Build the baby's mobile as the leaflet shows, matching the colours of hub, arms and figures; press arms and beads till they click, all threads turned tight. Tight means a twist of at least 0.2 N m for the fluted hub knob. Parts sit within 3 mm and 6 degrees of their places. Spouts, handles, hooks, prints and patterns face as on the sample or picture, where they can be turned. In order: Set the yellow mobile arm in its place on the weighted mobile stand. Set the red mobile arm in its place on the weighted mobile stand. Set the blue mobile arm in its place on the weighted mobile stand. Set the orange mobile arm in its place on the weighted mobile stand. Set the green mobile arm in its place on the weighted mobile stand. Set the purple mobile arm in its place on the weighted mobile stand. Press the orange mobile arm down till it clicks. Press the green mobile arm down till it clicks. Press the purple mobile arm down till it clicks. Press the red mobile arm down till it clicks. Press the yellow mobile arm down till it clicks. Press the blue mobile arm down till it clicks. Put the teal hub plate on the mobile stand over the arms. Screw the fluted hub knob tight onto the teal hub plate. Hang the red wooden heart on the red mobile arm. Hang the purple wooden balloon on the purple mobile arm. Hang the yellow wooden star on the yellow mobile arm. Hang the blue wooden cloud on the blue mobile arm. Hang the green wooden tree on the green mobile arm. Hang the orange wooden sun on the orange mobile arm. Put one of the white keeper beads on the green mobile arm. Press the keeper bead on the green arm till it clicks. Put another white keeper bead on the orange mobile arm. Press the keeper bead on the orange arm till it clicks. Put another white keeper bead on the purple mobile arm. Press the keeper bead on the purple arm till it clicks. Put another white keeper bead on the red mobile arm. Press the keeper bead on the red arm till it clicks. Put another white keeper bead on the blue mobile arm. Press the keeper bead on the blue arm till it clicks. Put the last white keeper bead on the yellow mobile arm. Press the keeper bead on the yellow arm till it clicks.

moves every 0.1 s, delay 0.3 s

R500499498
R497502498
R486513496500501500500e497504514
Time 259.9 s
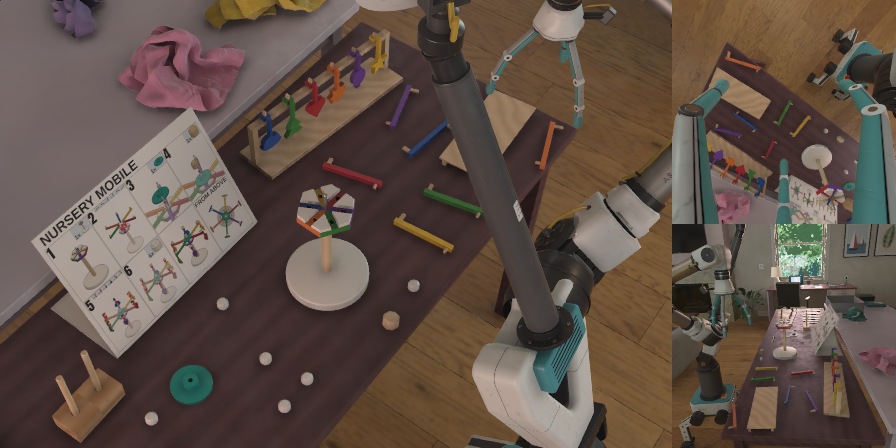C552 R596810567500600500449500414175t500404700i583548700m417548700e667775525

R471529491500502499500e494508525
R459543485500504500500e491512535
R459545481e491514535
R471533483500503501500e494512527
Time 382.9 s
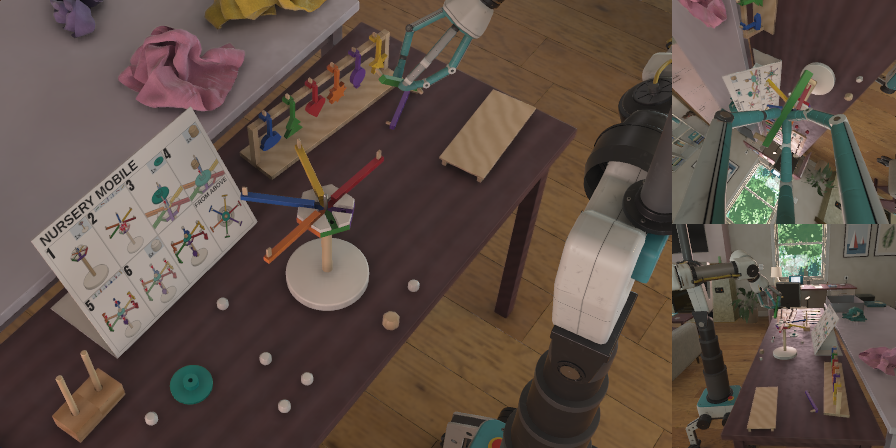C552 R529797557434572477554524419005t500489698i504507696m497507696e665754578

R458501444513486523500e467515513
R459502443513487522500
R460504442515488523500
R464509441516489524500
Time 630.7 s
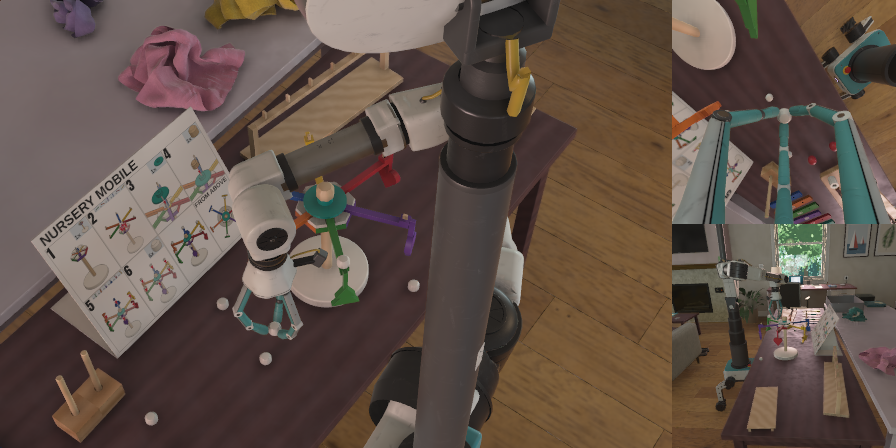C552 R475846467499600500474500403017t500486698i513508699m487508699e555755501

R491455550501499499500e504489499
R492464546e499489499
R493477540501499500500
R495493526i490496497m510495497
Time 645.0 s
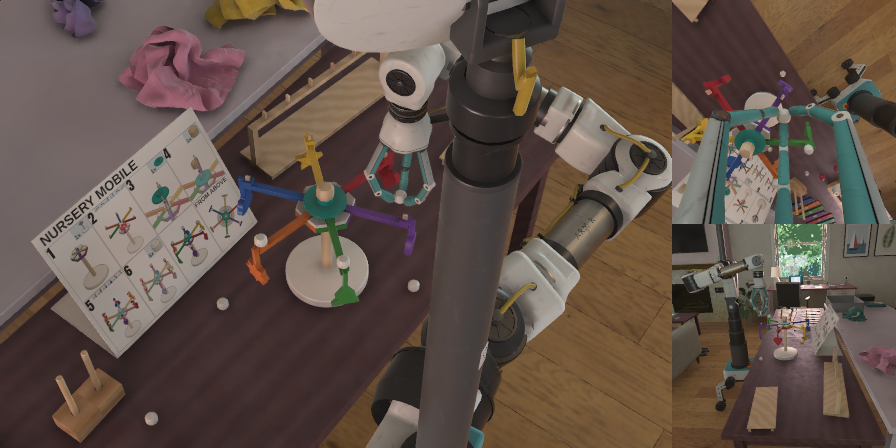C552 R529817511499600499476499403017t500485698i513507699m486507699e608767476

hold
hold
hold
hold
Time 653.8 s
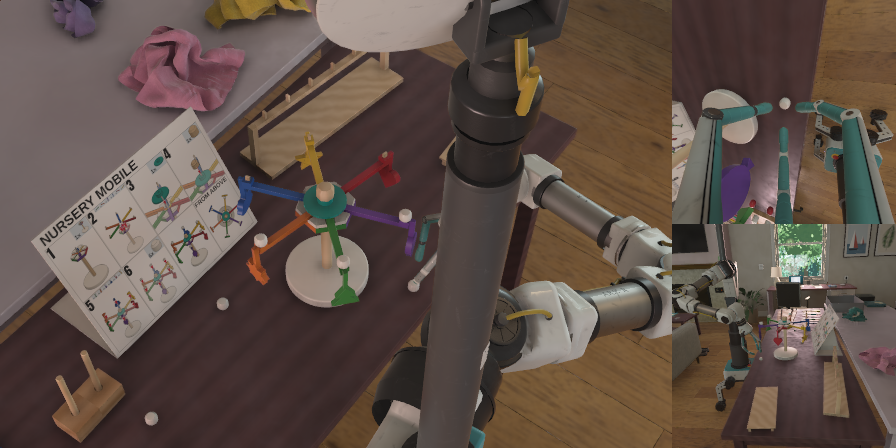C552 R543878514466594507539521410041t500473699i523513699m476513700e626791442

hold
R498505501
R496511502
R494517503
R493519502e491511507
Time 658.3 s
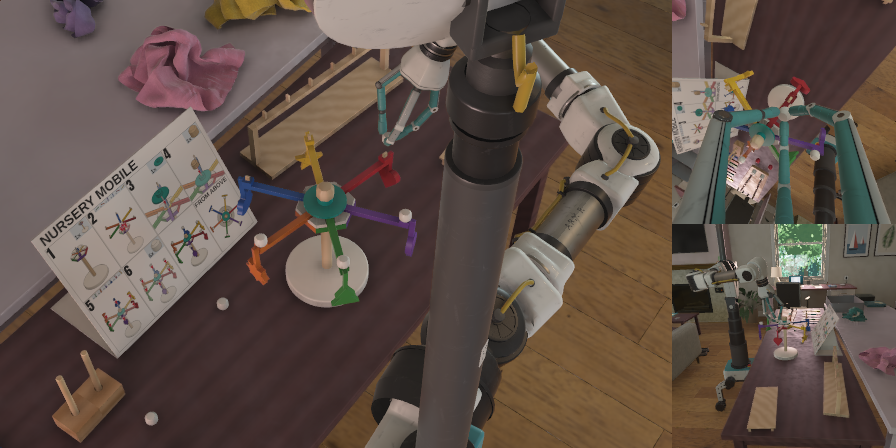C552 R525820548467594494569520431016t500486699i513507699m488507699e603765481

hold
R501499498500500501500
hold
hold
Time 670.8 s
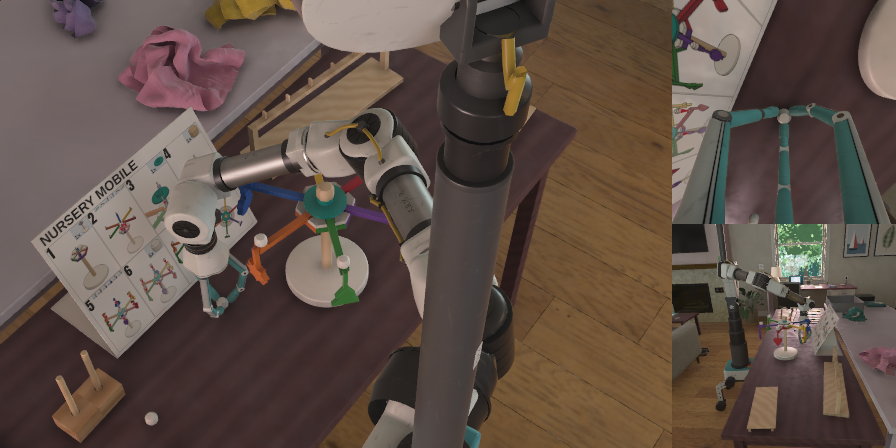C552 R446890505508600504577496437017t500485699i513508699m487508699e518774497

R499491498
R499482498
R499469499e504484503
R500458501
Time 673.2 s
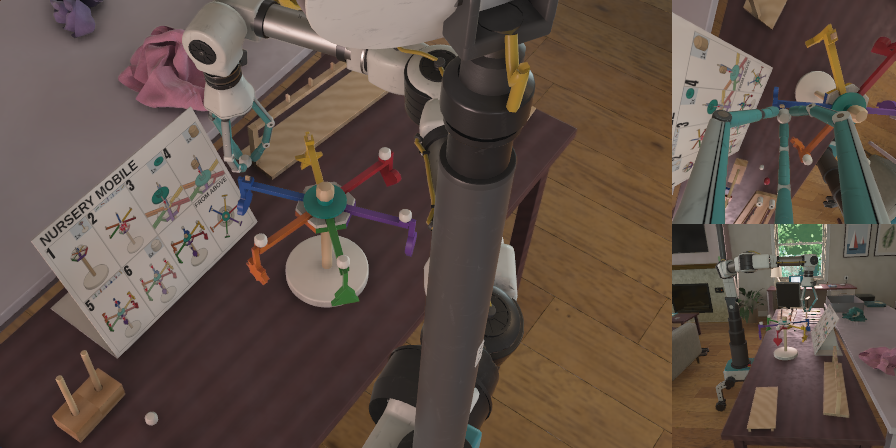C552 R461821535508600503574496433017t500485699i513508699m487508699e539746501

hold
R500504498
R500509499
R500515499500501500500
R500516499
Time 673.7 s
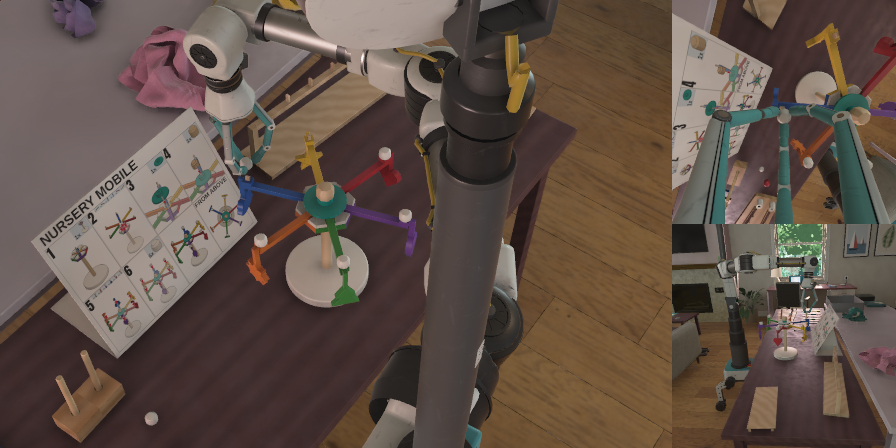C552 R462823535508600503574496433017t500485699i513508699m487508699e539746501

R500515498
R501511498
R501509498
R501508499
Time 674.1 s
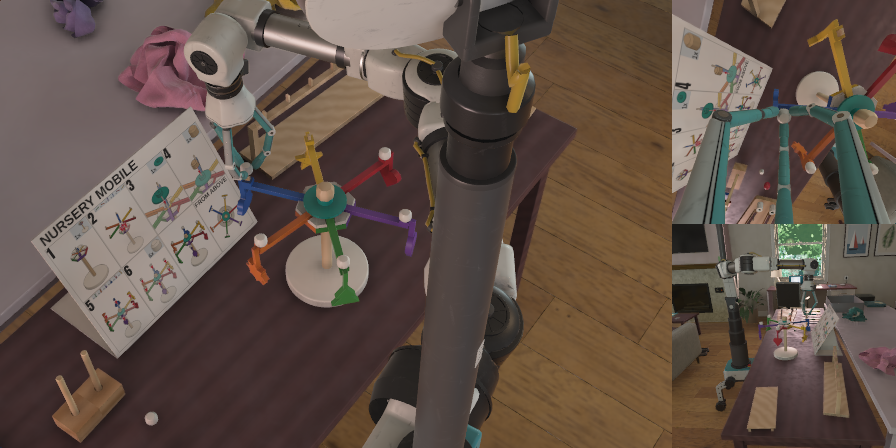C552 R461827535508600503573496432017t500485699i513508699m487508699e539748501

hold
Rm508495498
hold
hold
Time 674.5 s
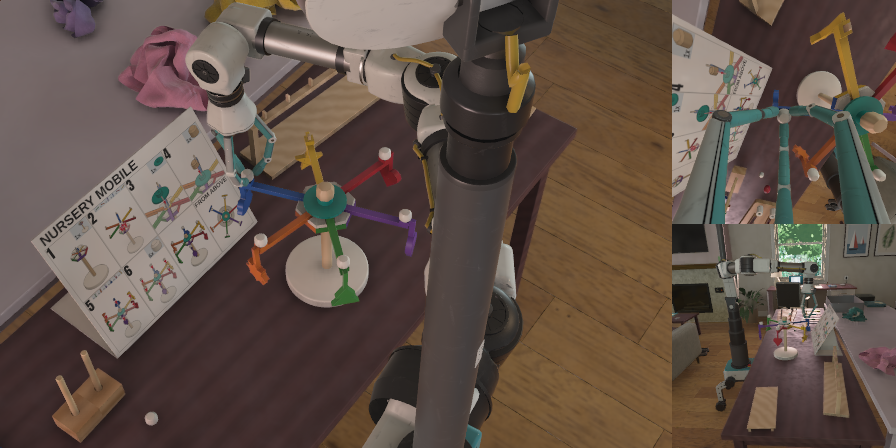C552 R461831535508600503573496432017t500485699i513508699m487508699e539750501

Rt500503499i495497498m504497498
Rt500499500i501500500m500500499
Rm499501500
Rt500499500i501501500m499501500
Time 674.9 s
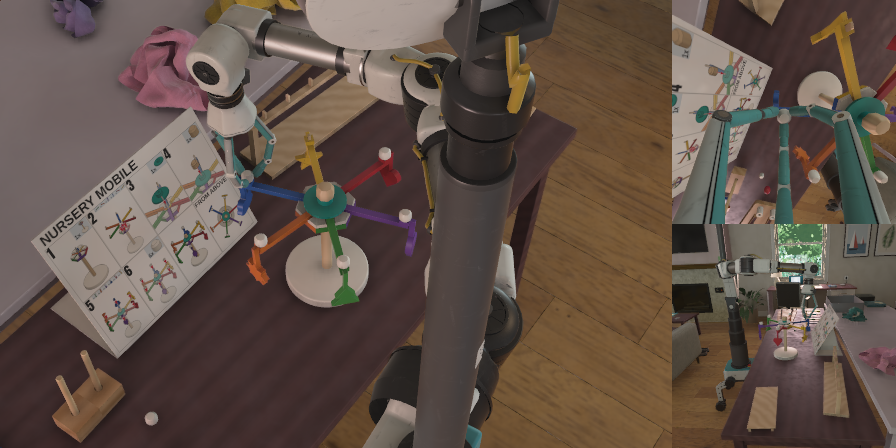C552 R461832535508600503573496432017t500485699i513508699m486508699e539750501

Rt500498500i502501500m498501500
Rt500497500i502501500m498501500
Rt500491500i508504500m493504500
Rt500486500i512507500m488507500
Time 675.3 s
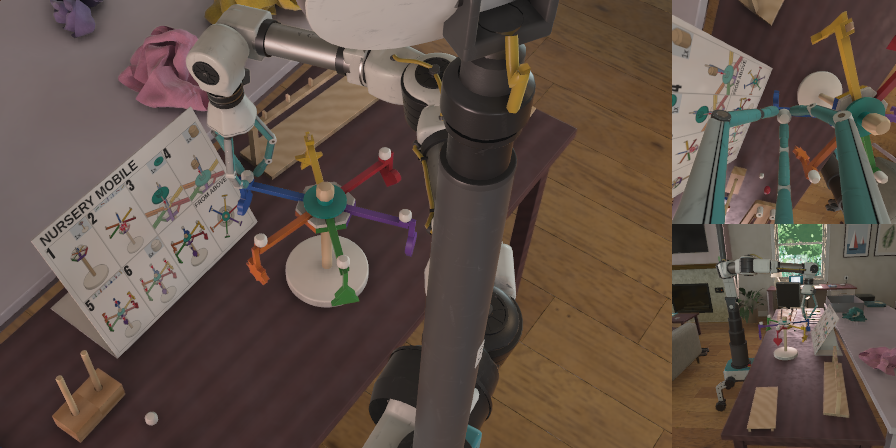C552 R461832536508600503573496432021t500483699i515509699m485509699e539750501

Rt500483500i515509500m485509500
Rt500483500i516509500m484509500
Rt500488500
hold
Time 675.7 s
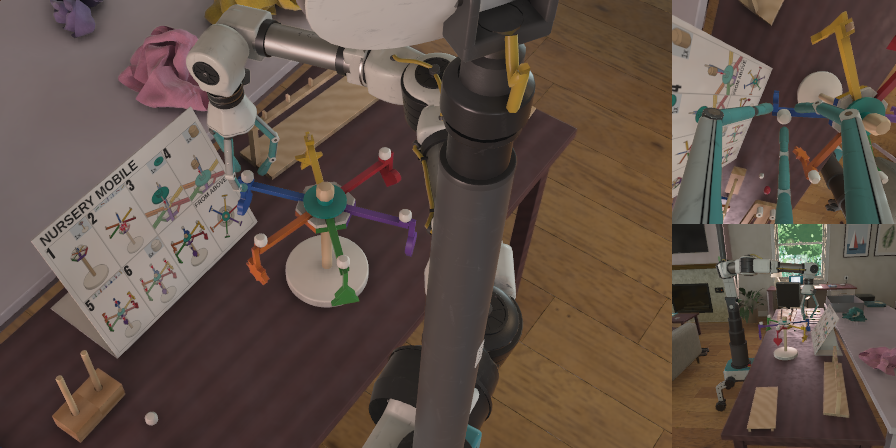C552 R461832536508600503573496432039t500474699i522513699m478513699e539750501

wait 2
R501502498500500501500
R501509498499500503500
R502520498498500505500
R502532499498500507500
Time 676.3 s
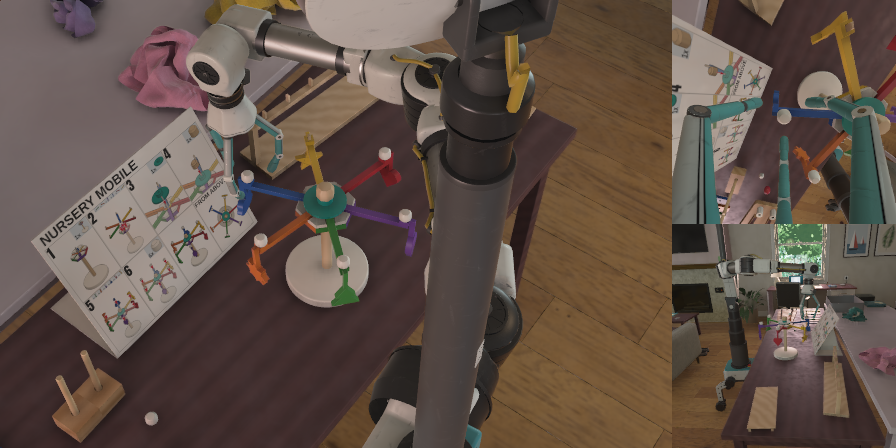C552 R461832536508600503573496432074t500456699i538522699m462522699e539750501

R502543499498500506500
R502553499499500504500
R501556498
R500554498e492520499
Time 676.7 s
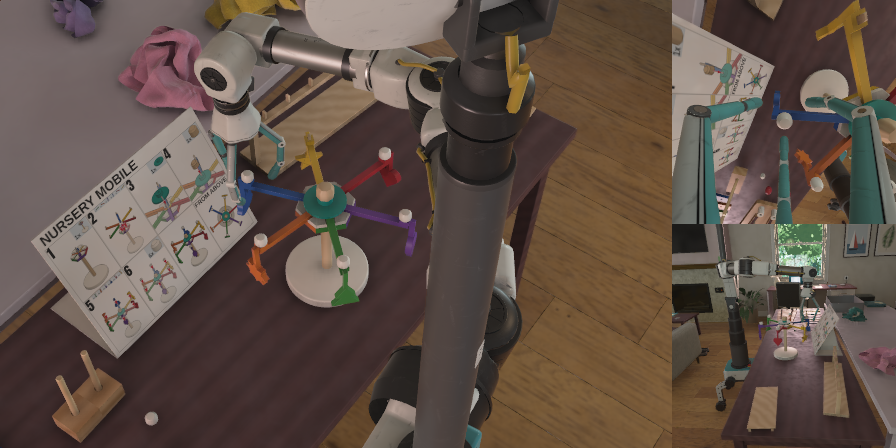C552 R461838535504600501573498432074t500456699i538522699m462522699e541753502

R501546498e491517499
R501536499e490513499
R501527499
R502521498
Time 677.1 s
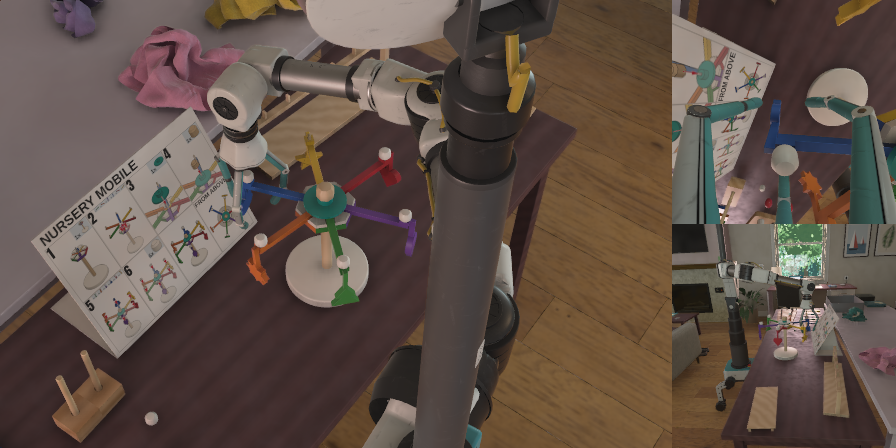C552 R461854535501600500574499432074t500456699i538522699m462522699e541760502

R503518497
R506517497
R507518497
hold
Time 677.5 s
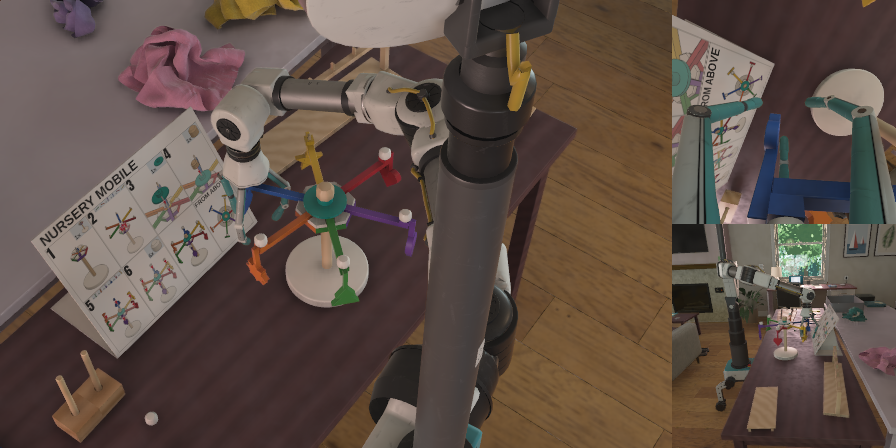C552 R461867535500600500573500432074t500456699i538522699m462522699e539763501

hold
hold
R504510499
R502503500
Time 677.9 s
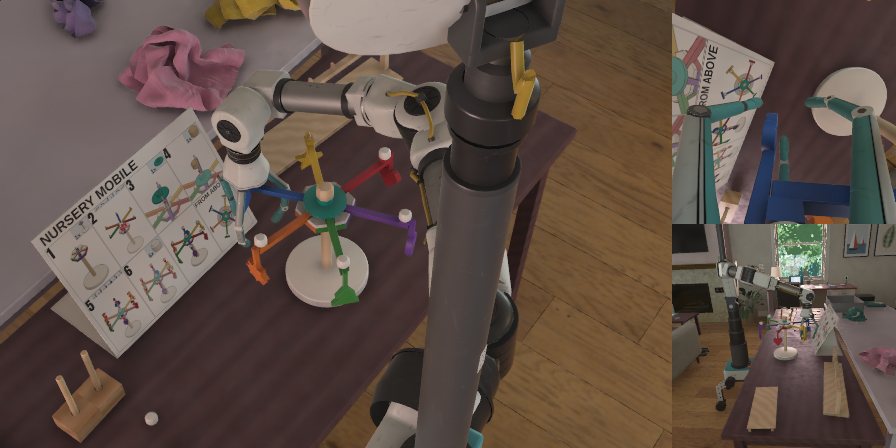C552 R461868535500600499573500432074t500456699i538522699m462522699e538764501

R501493500
R501480500
R501462499
R500445498
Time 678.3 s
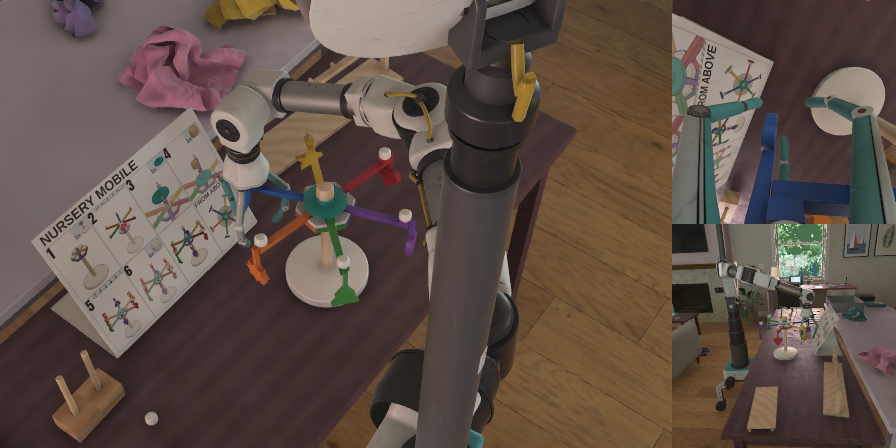C552 R461868535501600499573499432074t500456699i538522699m462522699e537764501

R500435497
R500432497
R500431497
R500432495
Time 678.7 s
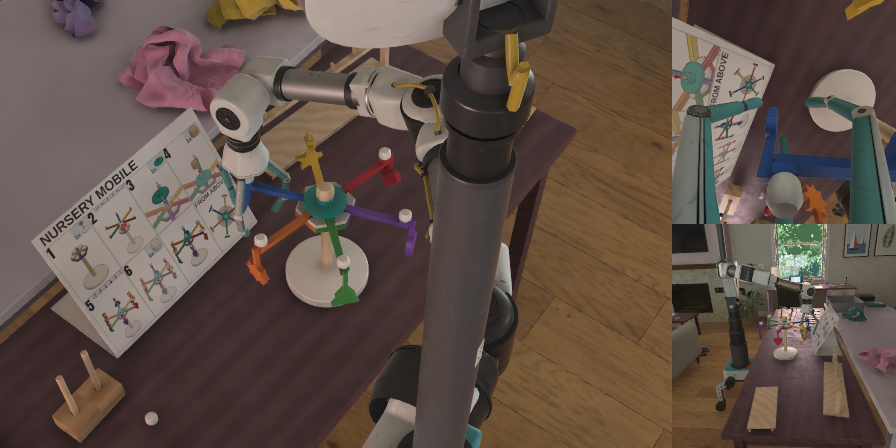C552 R462858536500600500574500432074t500456699i538522699m462522699e541760502

R496440486500501500500e500480499
R490452474500503500500t500502500i498499500m502499500e496482499
R482470459500505500500t500508500i493496500m507496500
R476487447500506499500t500512500i490494500m510494500
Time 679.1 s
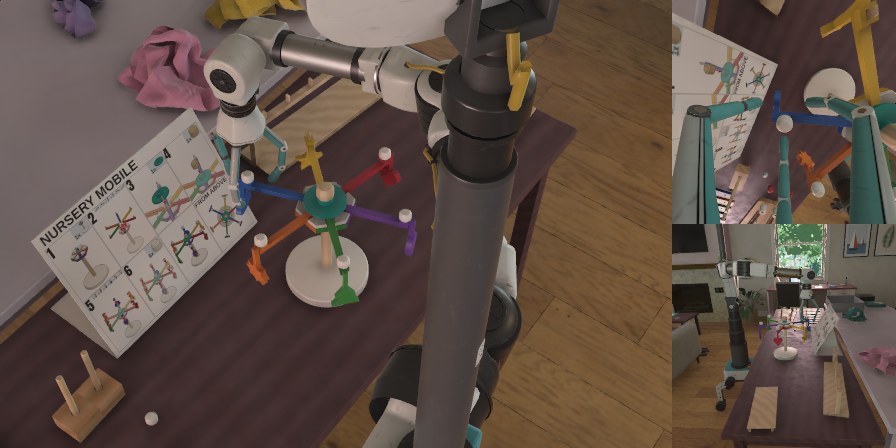C552 R461836535500600500574500432074t500456699i538522699m462522699e544753502

R473501441500507499500t500511500i490494500m510494500
R472511439500507500500t500501500i499499500m501499500
R474520441499507500500t500511498i485492497m515492497
R475527443499507500500t500502500i498499500m501499500e477507499
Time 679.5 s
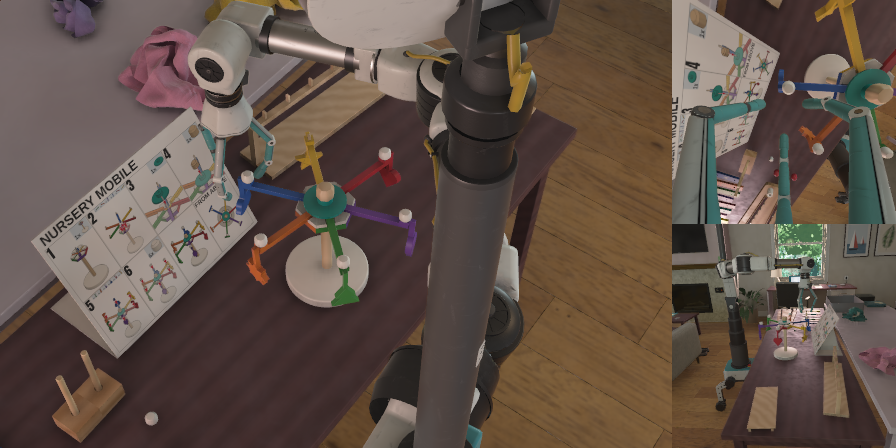C552 R456823524500600501570501429060t500464699i532518699m468518699e543748501

R476532445499507500500t500503501i498499501m502499501
R476535446500507500500t500510498i488493497m512493497
R476536446500507500500t500501501i501500501m500500501e470510496
R477536447500507501500t500498501e466510494
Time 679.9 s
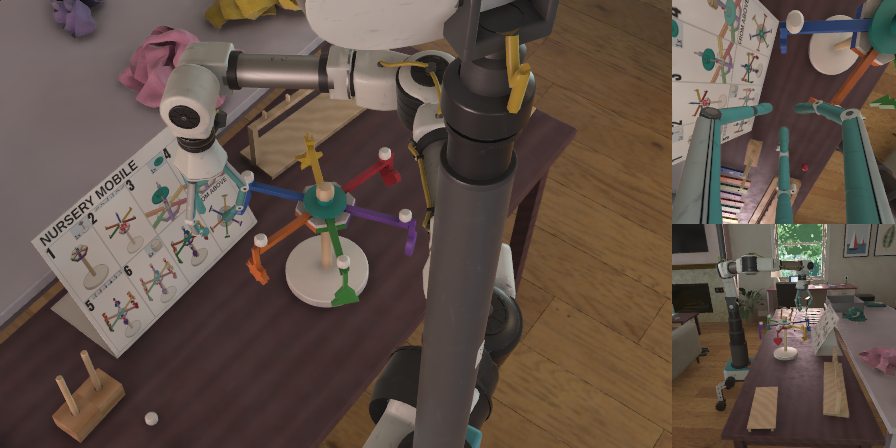C552 R448828507500600501565501424038t500473698i521512698m478513698e535749501

R476535447500507501500
R476534447500507501500i503502500
R476535446499507500500
R476535447499507500500
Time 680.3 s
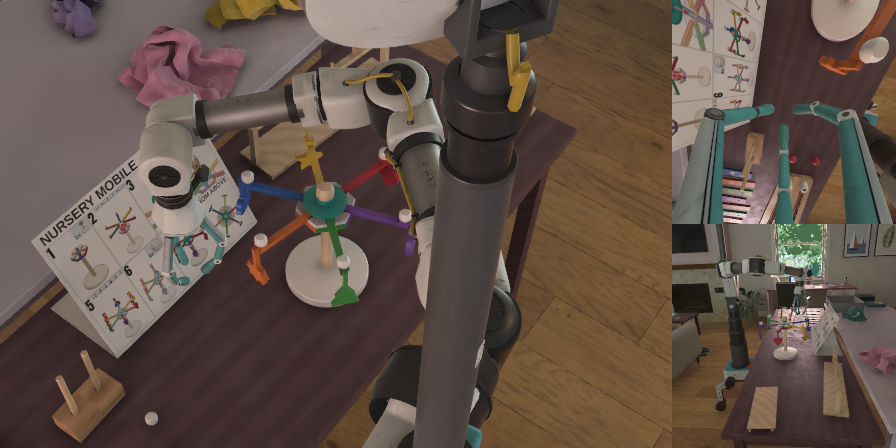C552 R439840489501600501558500419030t500477699i518510698m482510698e524751500

R477536447500507500500
R477536447500507501500
R478537448500507501500
R478538451500506501500e461520478
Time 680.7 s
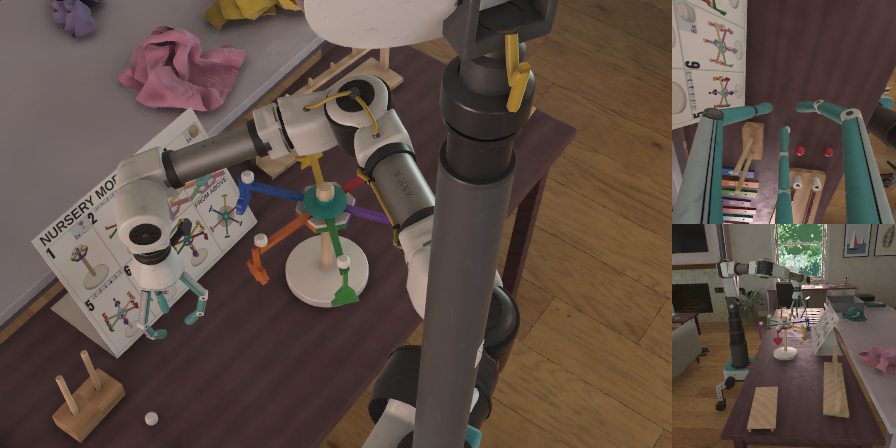C552 R431852472501600500551500414041t500473700i524513699m477513700e510756496

R483540462500505501500
R488540473
R495534486500502501500
R499525493
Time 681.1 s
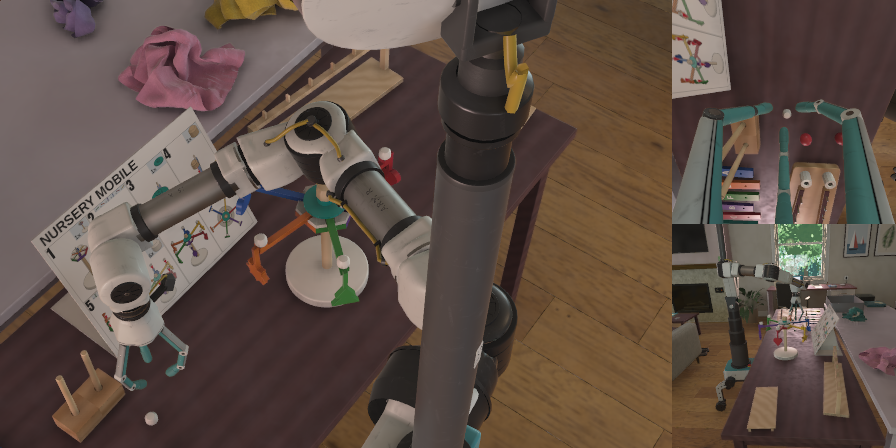C552 R423865454501600500544500410041t500473700i524514699m477513700e496763489

R500514498
R500505499500500500500
R500501499
hold
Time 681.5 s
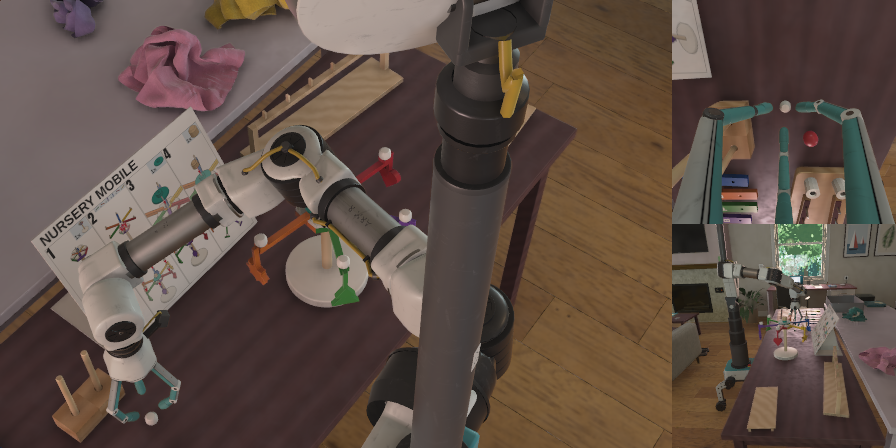C552 R418879446500600500540500409041t500473700i524514699m477513700e489770485

hold
R501504498
R502511498
R502518498
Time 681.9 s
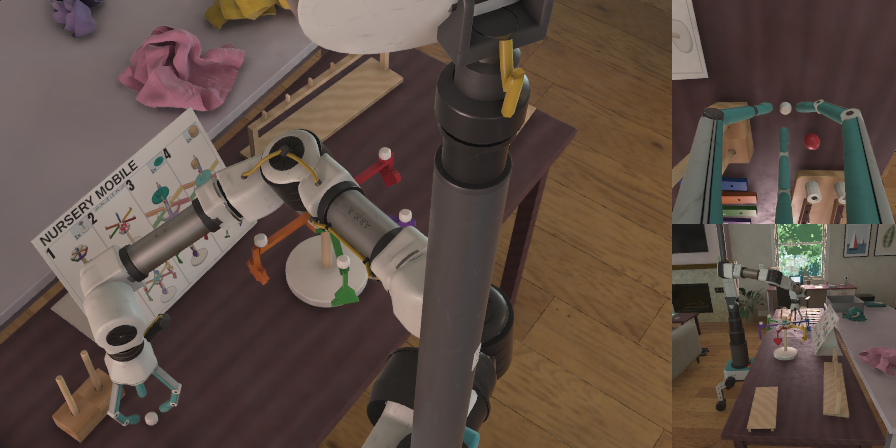C552 R418881446500600500540500409041t500473700i524514699m477513700e489771484

R501521499
R501519499
R501516499
R500509499
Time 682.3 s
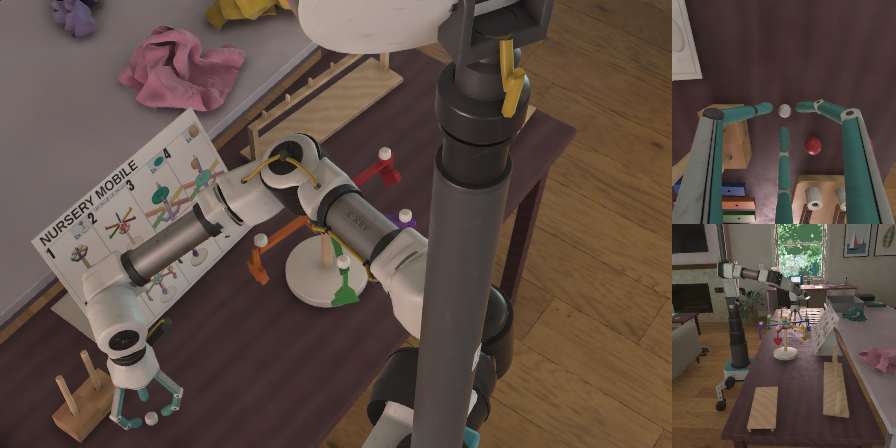C552 R419884445500600500540500409041t500473700i524514699m477513700e489773484

hold
hold
Rt500503500i498499500m503498500
Rt500509500i493496500m508496500
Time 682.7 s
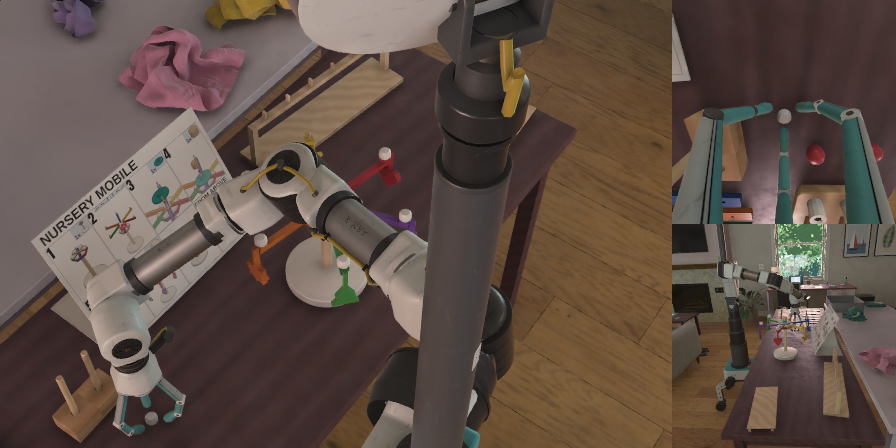C552 R419891445500600500540500409041t500473700i524514699m477513700e488776482

Rt500512500i490494500m511494500
Rt500506500i490495500m505497500
Rt500505500i496498500m505497500
Rt500502499m503498499
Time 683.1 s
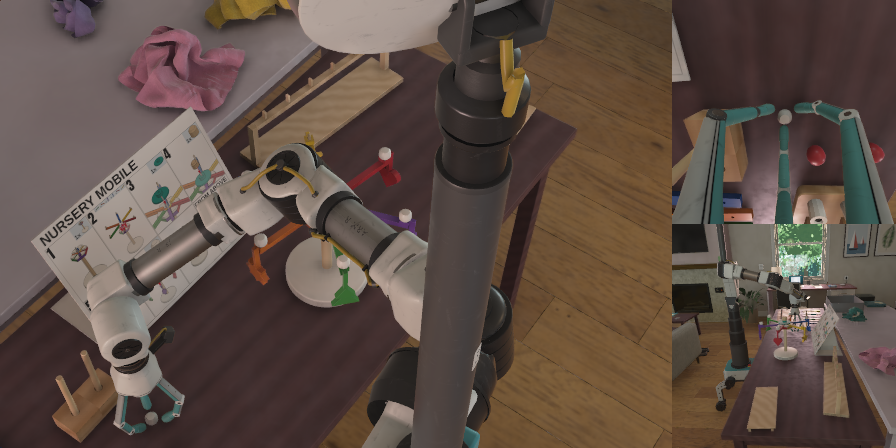C552 R419891445500600500540500409030t500479700i520511699m482511700e488776482

Rt500507498i494497497m508495497
Rt500508497i489494496m511494496
Rt500505498i492496497m507496497
Ri493496498
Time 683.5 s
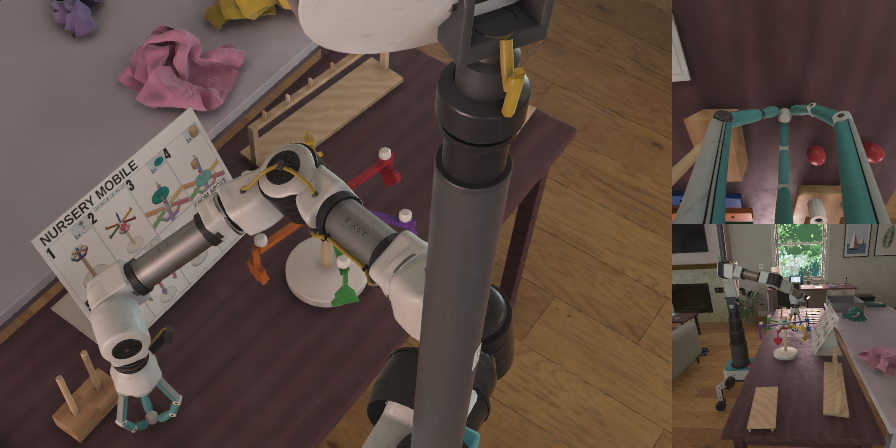C552 R419891445500600500540500409019t500485699i515508700m486508700e488776482

Rm508496497
hold
Rt500505499i492496497
hold
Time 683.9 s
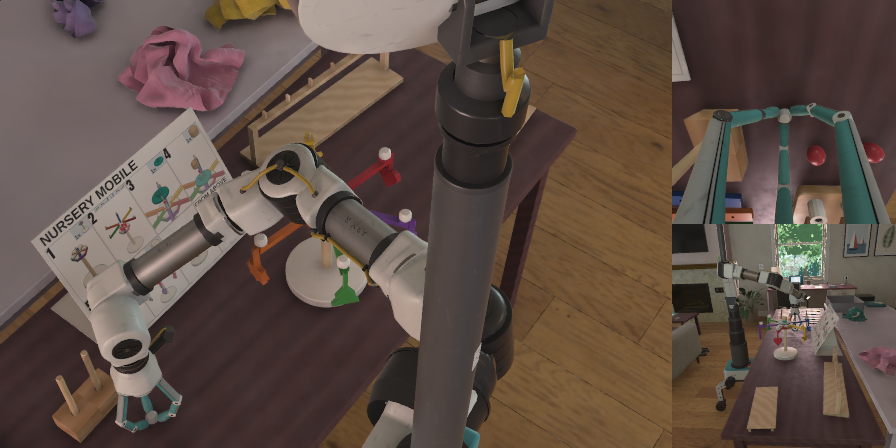C552 R419891445500600500540500409017t500486699i514508699m487508699e488776482

hold
R501491499t500506498m509495497
R501483499i491496497
R502470501
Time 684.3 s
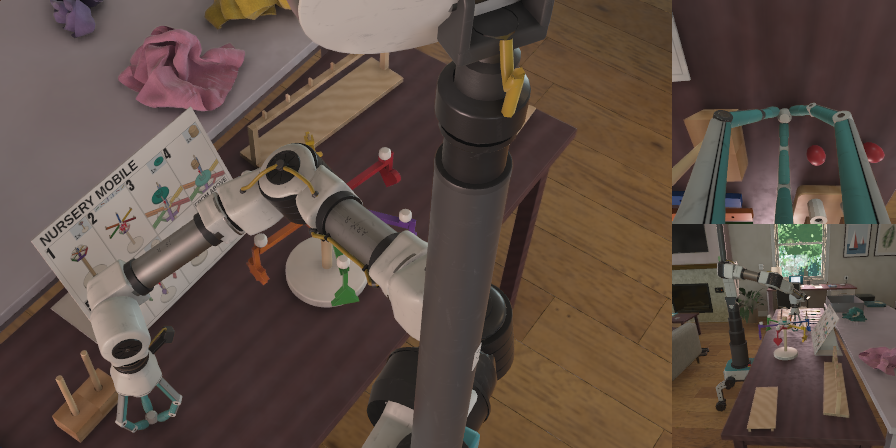C552 R419891445500600500540500409017t500486699i514508699m487508699e488776482

R505461505m510495497
R511454516500499500500i491495497
R517451527500498500500
R522451536500497500500e537471524
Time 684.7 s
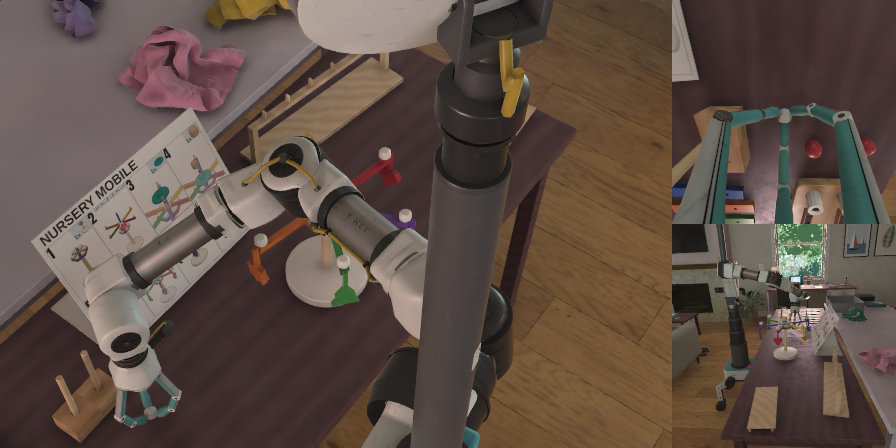C552 R419886446500600500540500409017t500486699i514508699m487508699e489774484

R524451539500497500500t500506498i490495496m511495496
R526452540500497499500
R526452540500497499500
R526452541500497499500
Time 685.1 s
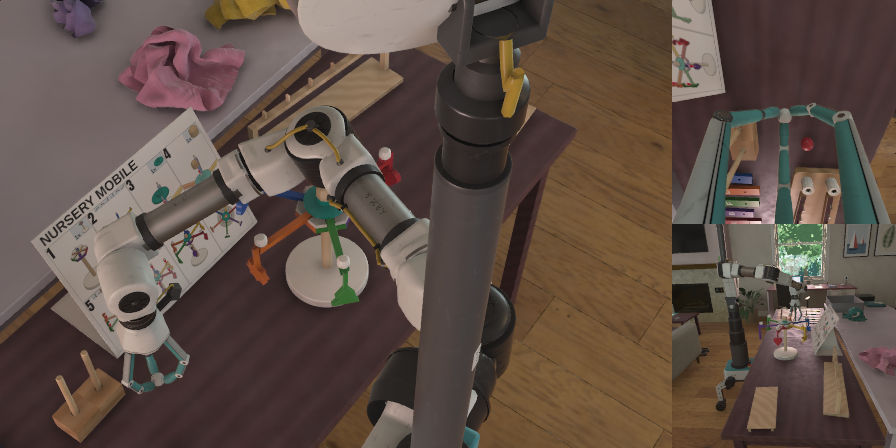C552 R425869455499600500543501410017t500486699i514508699m487508699e498765490

R526452540
R526452540500497499500
R526452540
R525452541500497500500
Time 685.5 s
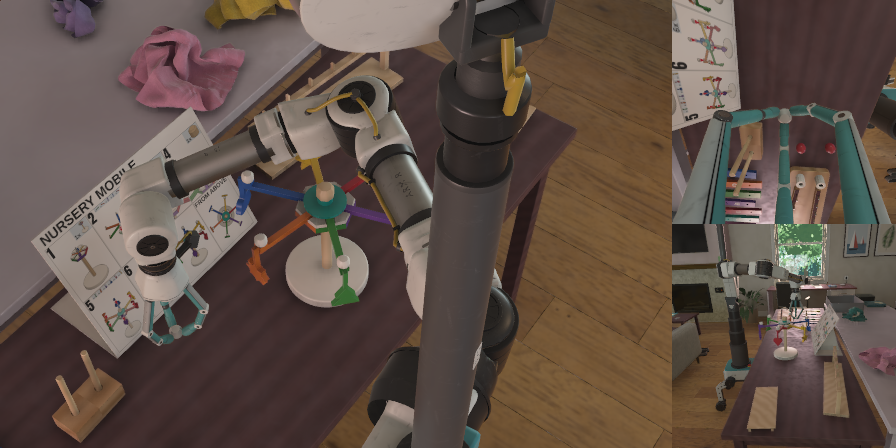C552 R432855468500600500545500411017t500486699i514508699m487508699e513756497

R526453541500497500500e539484505
R527455542501497500500
R528457544501497499500
R529462546500497499500
